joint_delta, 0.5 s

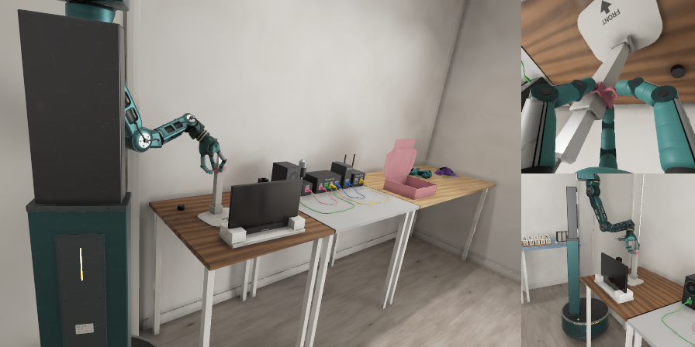R joints 47 21 86 -44 -77 -101, 366 -430 1009, 17 -31 -94, 52 83 -18, 33, tips 0 -27 152, 17 10 150, -24 14 152. Torso joints 841. Base. Camera -1034 -208 1408, 92 -29 -27, -27 -96 11

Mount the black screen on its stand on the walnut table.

R484421478401640685485t500505499i500500500m506496498 B500500500
